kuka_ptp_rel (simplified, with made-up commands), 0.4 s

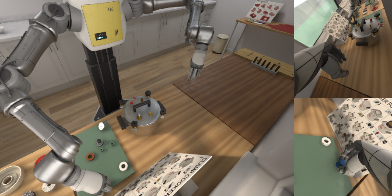R joints 51 56 -66 67 99 -36 -31, 734 -399 37, 0 0 -100, 77 64 0, 21, tips 16 33 133, 26 70 135, 7 70 135, -11 43 70. L joints 71 80 -82 118 90 -35 -2, 603 270 232, 0 0 -100, -57 82 0, 32, tips 15 -27 135, 26 -74 136, 7 -75 136, -11 -43 71. Torso joints 801. Base. Camera 956 -342 703, -55 44 -71, 61 79 2

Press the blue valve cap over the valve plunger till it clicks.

R: PTP_REL {A1 2.10, A2 4.13, A3 -3.08, A4 8.97, A5 -3.92, A6 1.22, A7 8.87}
R: GRIP(4.0)
R: SET_thumb({thumb_x 1.2, thumb_y 12.8, thumb_z -5.0})
R: SET_index({index_x -1.1, index_y -7.3, index_z -1.1})
R: SET_middle({middle_x 0.2, middle_y -7.4, middle_z -2.0})
R: SET_ring({ring_x 0.0, ring_y 0.1, ring_z -2.2})
L: PTP_REL {A1 -0.03, A2 0.06, A3 -0.01, A4 0.06, A5 -0.03, A6 0.05, A7 0.00}
L: GRIP(31.6)
